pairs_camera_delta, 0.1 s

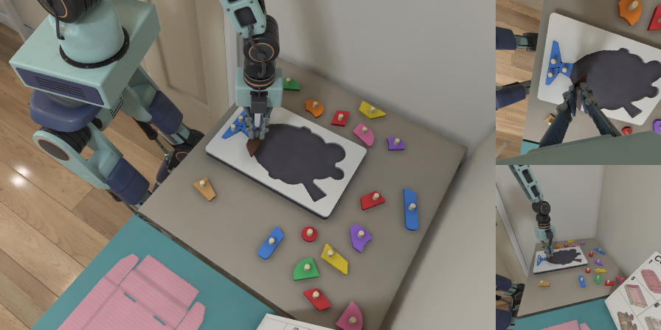R 22 -82 989, -1 52 86, 100 2 0, 10. Base. Camera 1634, 0 -52 -86

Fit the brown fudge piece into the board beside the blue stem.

position x=+11 y=-25 z=+21 rotation rx=+0.0 ry=+5.1 rz=+7.4 grip=-10 | base forward=+0 left=+0 turn_left=+0.0
